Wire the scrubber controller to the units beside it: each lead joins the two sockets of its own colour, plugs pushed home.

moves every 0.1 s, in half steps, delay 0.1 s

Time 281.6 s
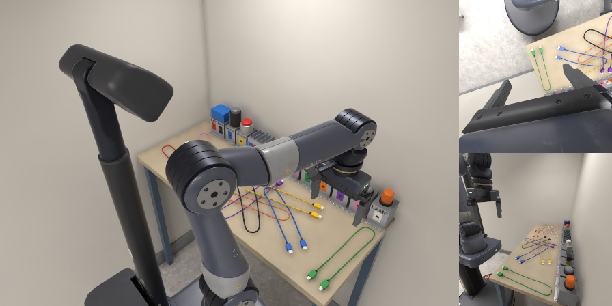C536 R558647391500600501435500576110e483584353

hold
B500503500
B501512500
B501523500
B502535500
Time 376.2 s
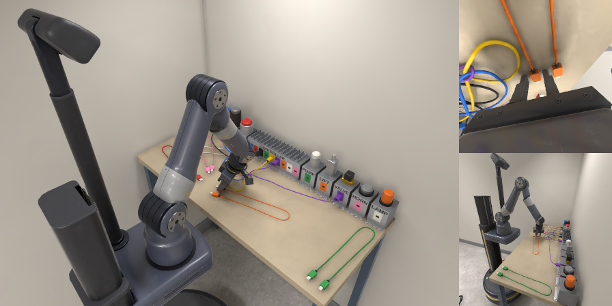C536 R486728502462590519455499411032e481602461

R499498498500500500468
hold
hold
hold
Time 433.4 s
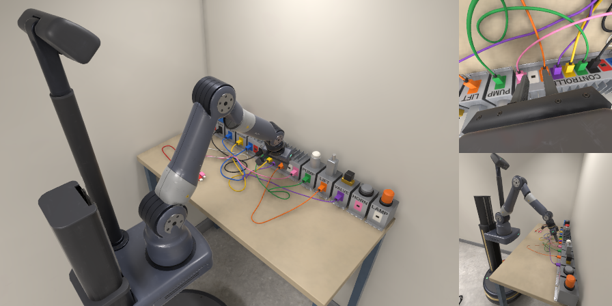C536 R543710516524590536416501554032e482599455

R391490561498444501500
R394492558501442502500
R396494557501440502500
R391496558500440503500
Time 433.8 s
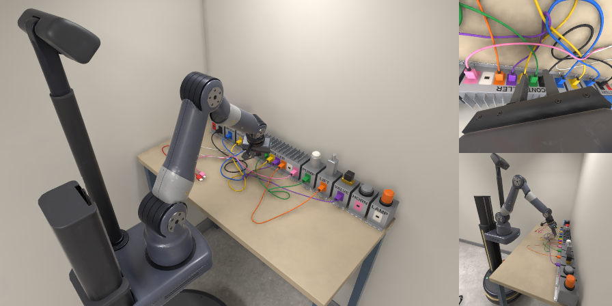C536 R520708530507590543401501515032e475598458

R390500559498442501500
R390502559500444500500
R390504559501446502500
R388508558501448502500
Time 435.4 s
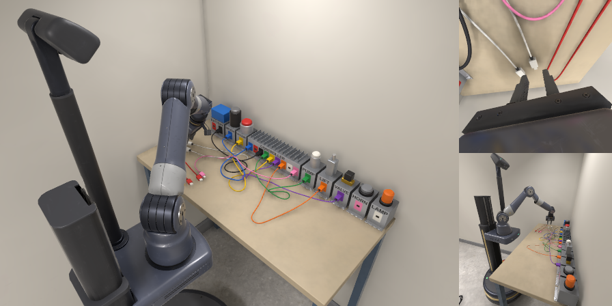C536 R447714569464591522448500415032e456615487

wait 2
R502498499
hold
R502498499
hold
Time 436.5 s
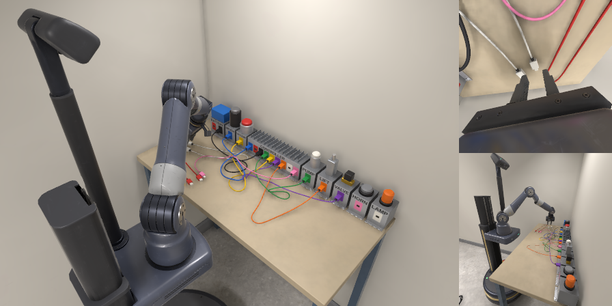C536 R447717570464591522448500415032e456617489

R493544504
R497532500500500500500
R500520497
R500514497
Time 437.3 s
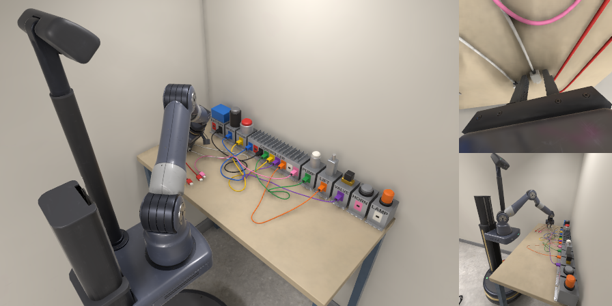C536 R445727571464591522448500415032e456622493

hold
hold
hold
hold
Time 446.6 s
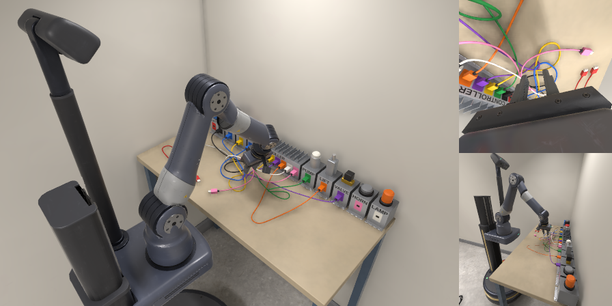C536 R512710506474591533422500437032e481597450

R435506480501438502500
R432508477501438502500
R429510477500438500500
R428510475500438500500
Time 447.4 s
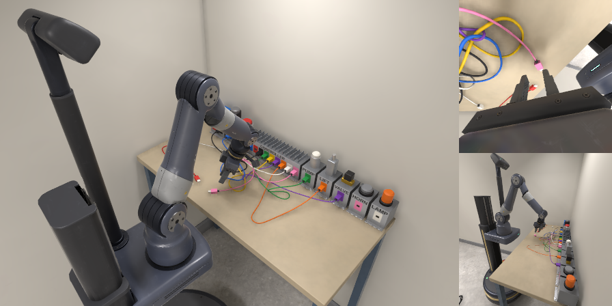C536 R484714498458591501498500400032e473596456

R490502495500490500500
R497500497
hold
hold
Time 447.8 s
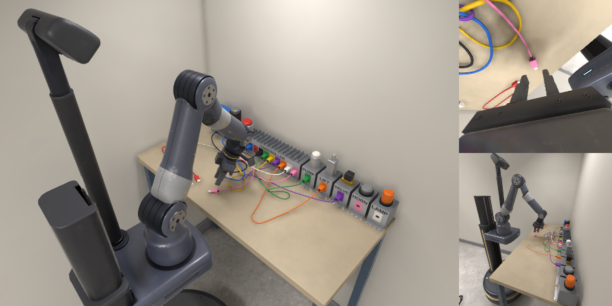C536 R482714497458591498505500400032e473596456

hold
R487502503
R477510507500498500500
R476528505
R481546503
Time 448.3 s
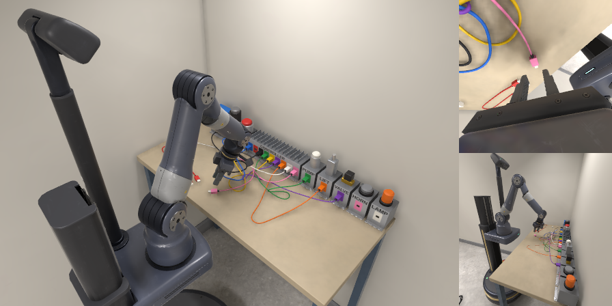C536 R479716498458591497506500400032e472597459

R489544502
R496534498501500502500
R503518495
R508504493
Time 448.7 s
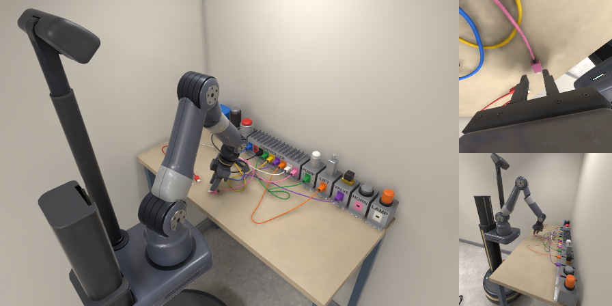C536 R477725499457590498506500400032e475601463

R508498493
R506498492
hold
R502500496
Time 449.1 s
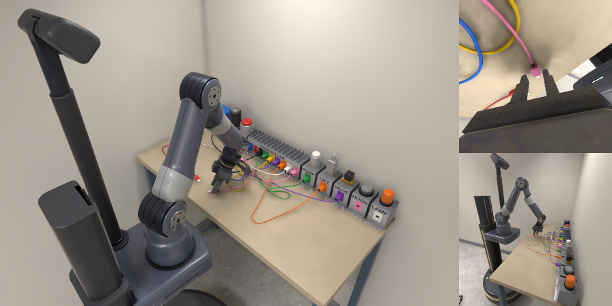C536 R478725498457590498506500400032e476601463

R502506499
R500512497
R499514498
R499512498
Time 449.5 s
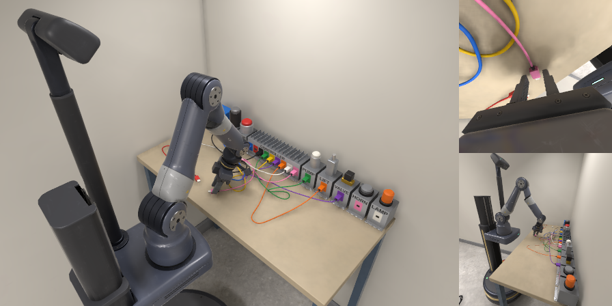C536 R478727497458591498506500400032e477602464

hold
hold
hold
R500500497500500500468
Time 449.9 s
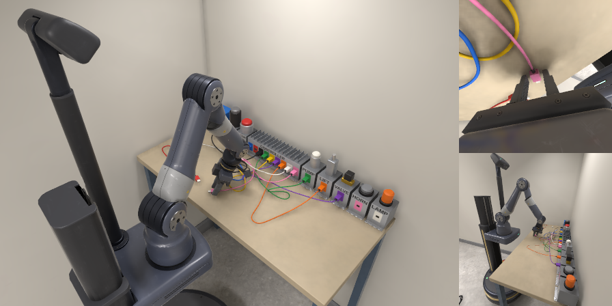C536 R478728498458591498506500400032e477602464

hold
hold
hold
R500498500
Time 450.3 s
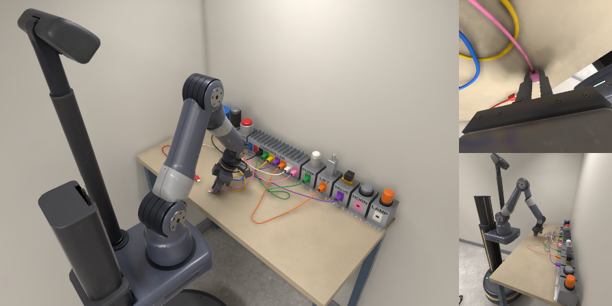C536 R478728497458590498506500400017e477603464

hold
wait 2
R500488497
R500472497
R499448498
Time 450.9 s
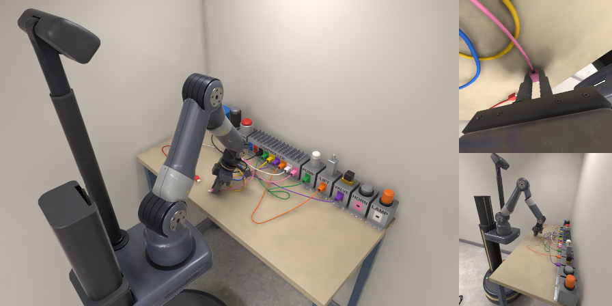C536 R478726498458591498506500400017e476601463

R502430499
R510424494500506500500
R525428489500514500500
R551444479500532500500
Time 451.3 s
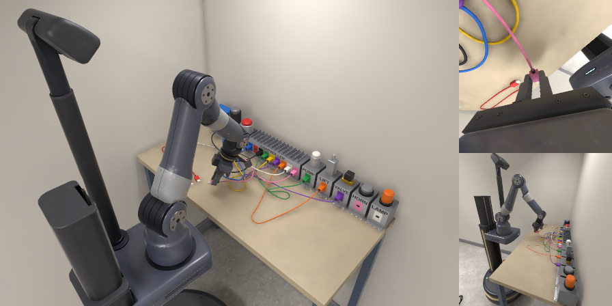C536 R480712497458591499503500400017e471594453

R577460470500548500500
R592470462500558500500
R595472460500560500500
R596474458500560500500
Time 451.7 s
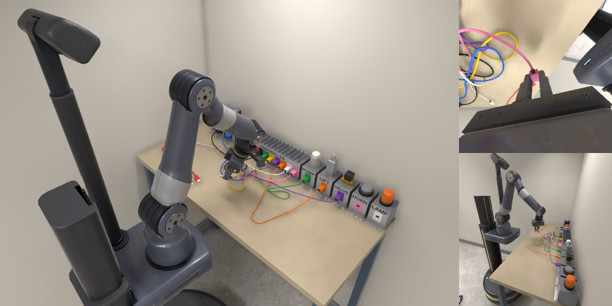C536 R496703490460590514467501406017e474591442

R595476460499560498500
R594480458499560498500
R594484458499558498500
R594486458500558500500
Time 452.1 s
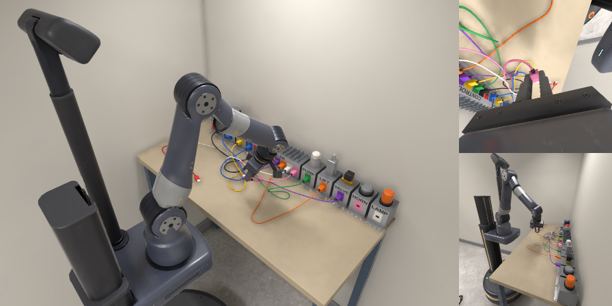C536 R517698481470590530429500429017e477591435

R594490458500560500500
R592494459499560498500
R587498463499558498500
R582500466499552498500
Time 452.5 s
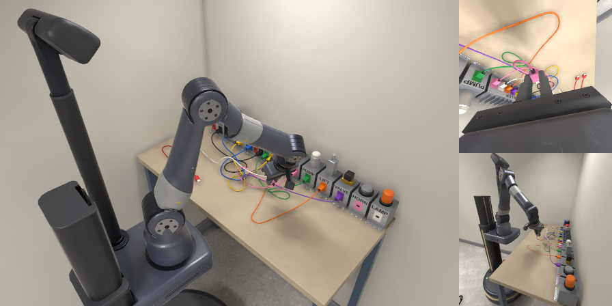C536 R537696472486590540406500467017e482592430

R573502468499544498500
R551500476500530500500
R529500488500518500500
R512500495
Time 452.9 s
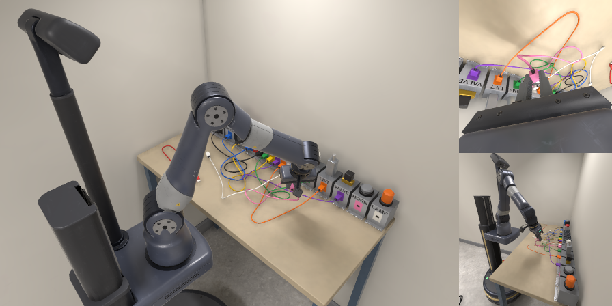C536 R551697466497590543400499494017e486594428

hold
hold
hold
hold
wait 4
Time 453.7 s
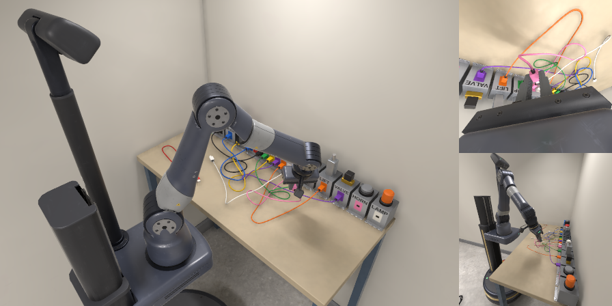C536 R552697466498591542400500496017e486594428

R512500495500508500500
R529502491500516500500
R556506482502528499500
R580510476500540497500
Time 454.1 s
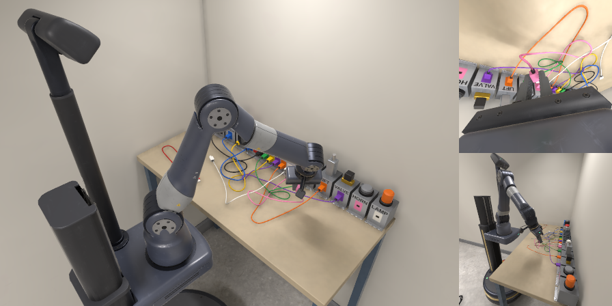C536 R558697464503590543400500508017e489596428

R597516468499552498500
R606524466499558498500
R611532466499562498500
R616542468499562498500
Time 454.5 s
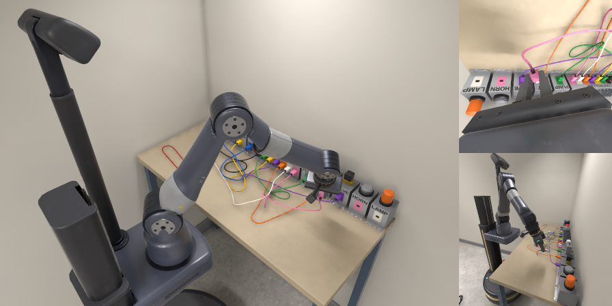C536 R581702457520591537412500548017e500602427

R608546477500550497500
R594548486500536497500
R570546498500524500500
R544542504500514500500
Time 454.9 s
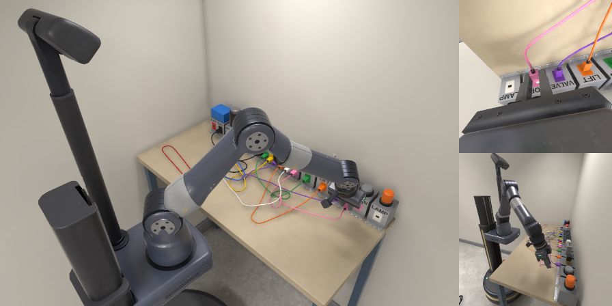C536 R601713454530591530430499571017e513615428

R522532507
R511524509
R505512506
R498504501
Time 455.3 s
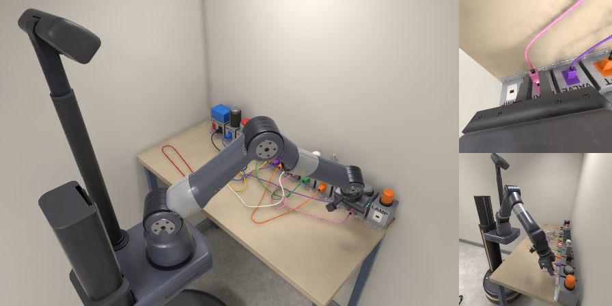C536 R605719455531591529432500573017e517620430

hold
hold
hold
R503498503500502497500
R507498508
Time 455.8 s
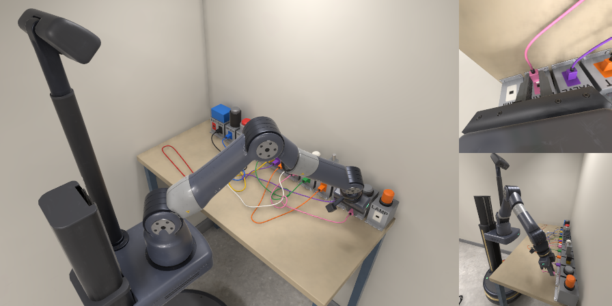C536 R605718455532590529432500573017e517620430

R508498509
R508498506502500499500
R507496505
R505498506
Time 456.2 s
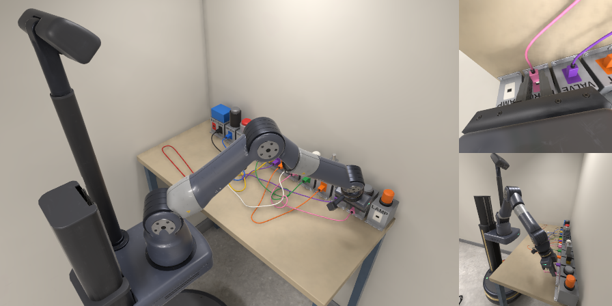C536 R607718457532590530432500573017e517621430

R505498506
R507498508
R509498508
R512498511
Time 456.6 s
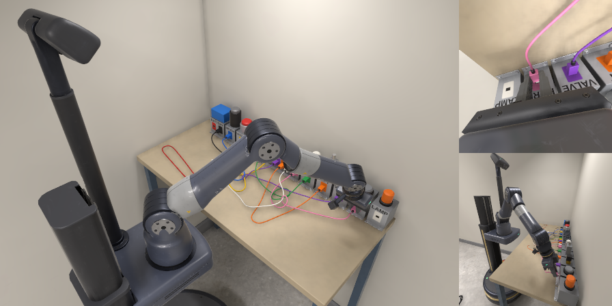C536 R608718458532590529432500573017e518622431

R515498514
R517498517
R517498517
hold
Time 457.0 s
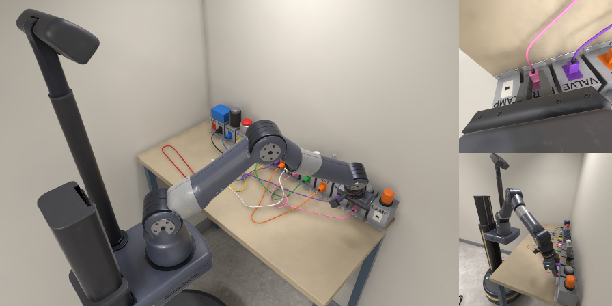C536 R609718459530591529432500573017e519624432

R505498506
R500498500
R496498498
R496498498
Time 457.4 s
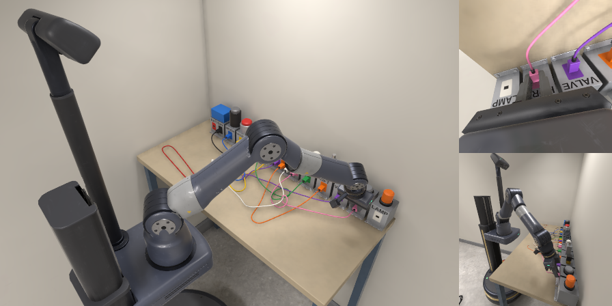C536 R609718459532590529432500573017e519623432

R496498498
hold
hold
R496498498500500500510
R496498498500500500506
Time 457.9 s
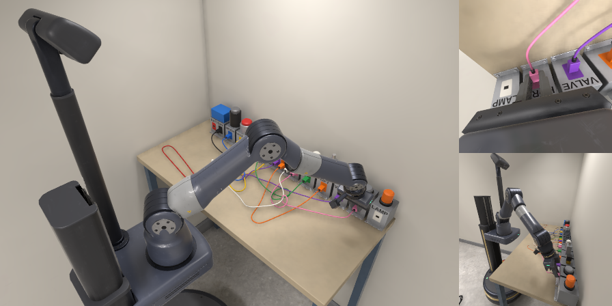C536 R609718459533590530432500573017e519623432

hold
hold
R496492495
R492482494
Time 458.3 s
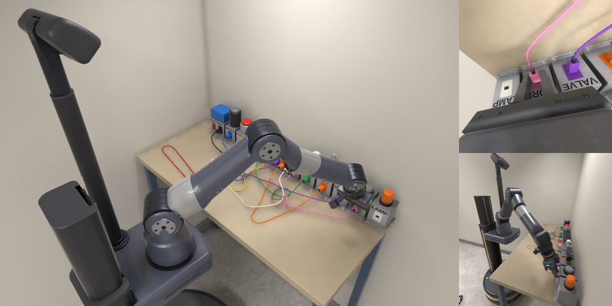C536 R609718459532590530432500573023e518622431

R479470497500496500500
R457460506500490500500
R432460525500484500509
R409474548498480501500
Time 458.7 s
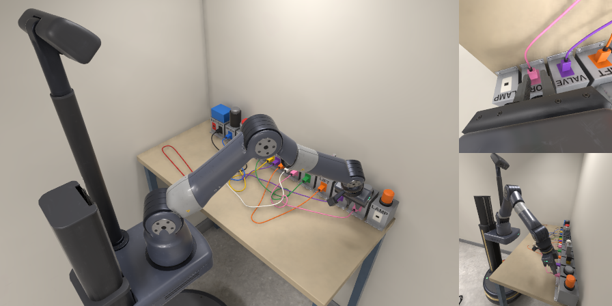C536 R603712460531590531429501570023e512614431

R397486564498476501500
R393490569500472500500
R395490568500470500500
R395492568501470502500
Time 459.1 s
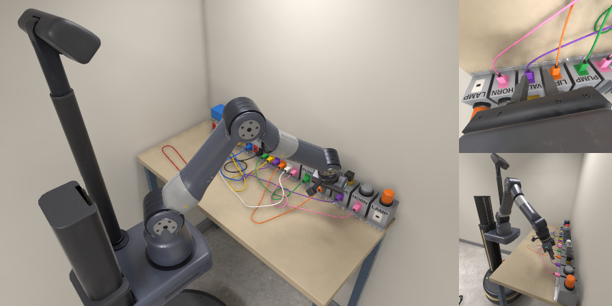C536 R581709474525590536417501556032e500604436

R395492568501470502500
R395494565498470501500
R395496565498470501500
R396498567501470502500
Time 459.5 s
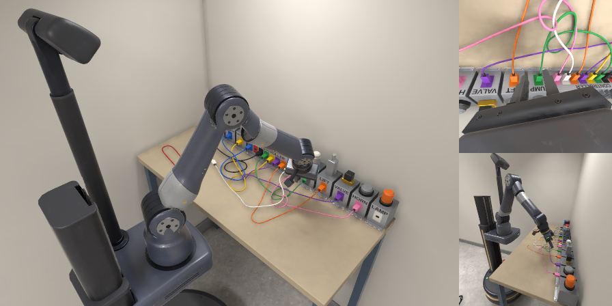C536 R558708489516590540407501536032e490599441

R396500567501470502500
R395502565500472500500
R394504567500472500500
R396504567500474503500
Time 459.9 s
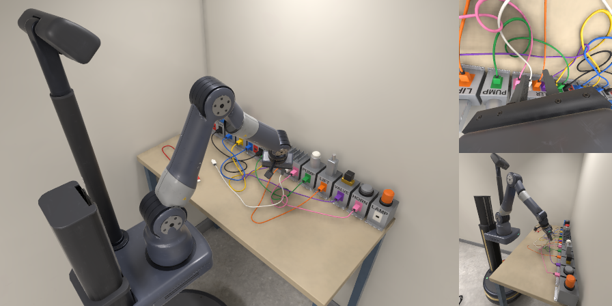C536 R536708504508590542401501515032e481596446

R398506565500474503500
R395506565500474500500
R397508564500474500500
R397510564501474502500
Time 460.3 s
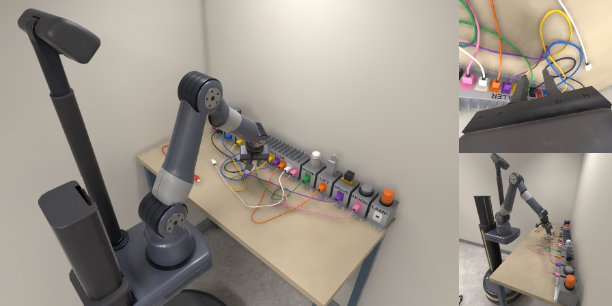C536 R513710518499591542400501496032e474595453

R397512564501474502500
R399512564501474502500
R405510562500474500500
R416510553500478500500
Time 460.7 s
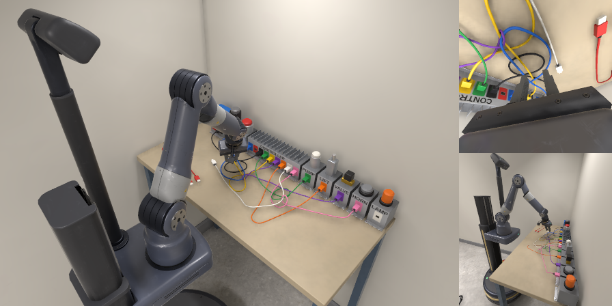C536 R491713533490591541403500476032e468597462

R435506538501482502500
R459504526501488502500
R479500513
R493498504500498500500
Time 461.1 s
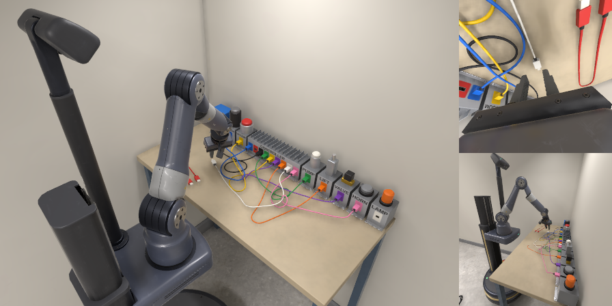C536 R479714541486591539406500465032e464599466

R499498498
hold
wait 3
R503498497
hold
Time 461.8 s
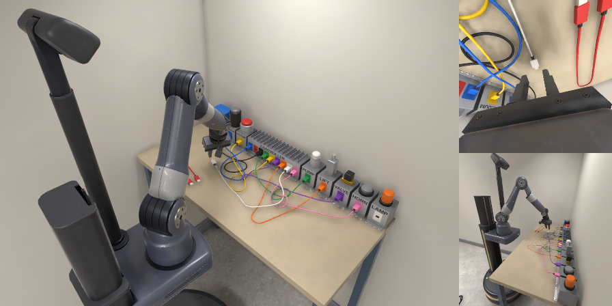C536 R479714541486591539406500465032e464599466

hold
hold
R500508500
R498522504
R494538508501500502500
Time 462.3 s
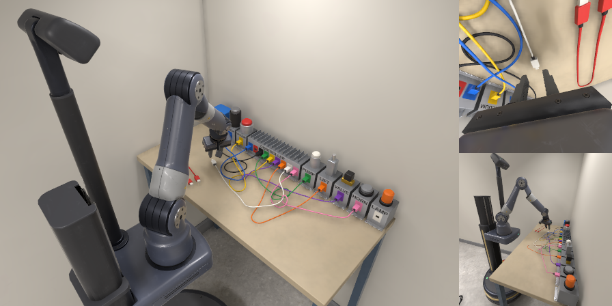C536 R479716541486591539406500465032e465600468

R492546509
R497544505
R500532500
R500520497
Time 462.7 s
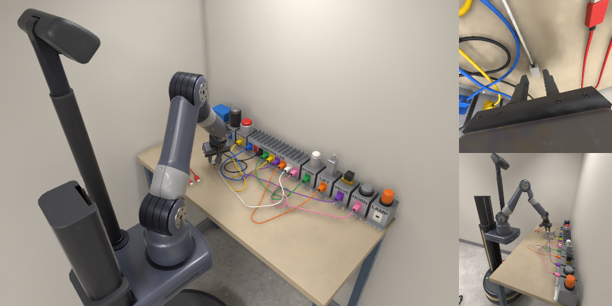C536 R478725544485591540406500465032e467605474

R500514497
R500508497
hold
hold
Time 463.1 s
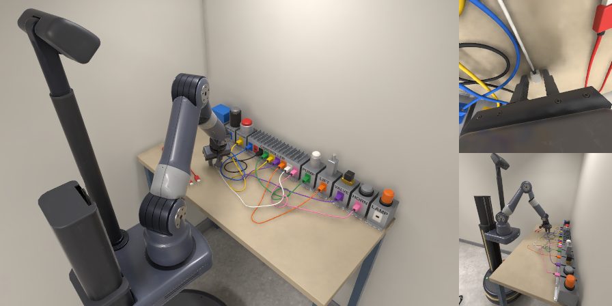C536 R478728543485590540406500465032e467606475

R500498497500500500468
hold
hold
hold
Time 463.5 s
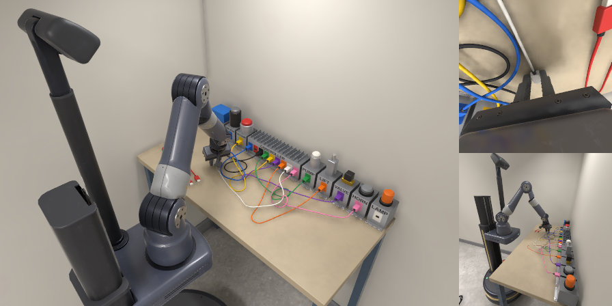C536 R478728543485591540406500465018e467606475

hold
hold
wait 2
R500484500
R500468500
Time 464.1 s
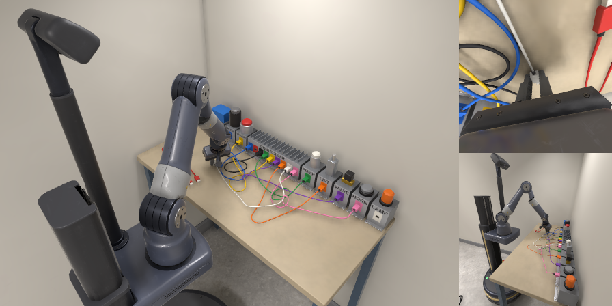C536 R478727544485591540406500465017e467606475

R500444497
R503426495
R520422483500506500500
R542430469500512500500
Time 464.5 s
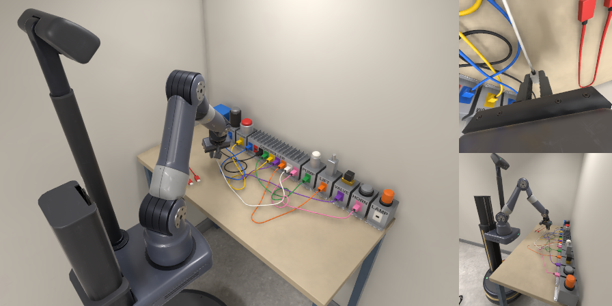C536 R479713542486591540406500466017e464599466

R569450445500518500500
R590464427500524500500
R596472419500526500500
R596472416500526500500
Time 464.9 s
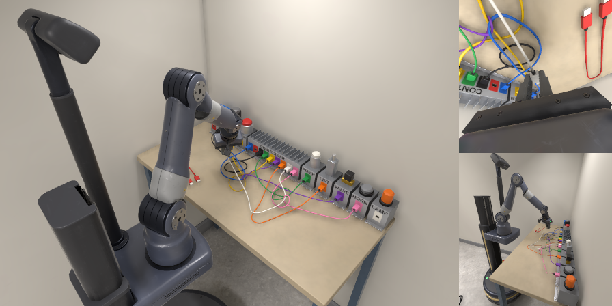C536 R497704528492590542402500482017e467593453

R596476416500528500500
R596478416499528498500
R595480414499528498500
R597484413499528498500
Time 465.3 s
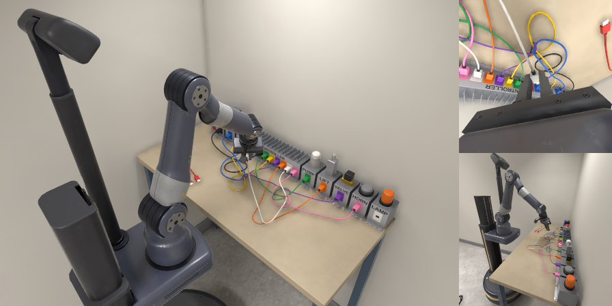C536 R517699510501590543400500503017e470590443

R599488413500528500500
R599490413500528500500
R599494413497528500500
R598498414497528500500
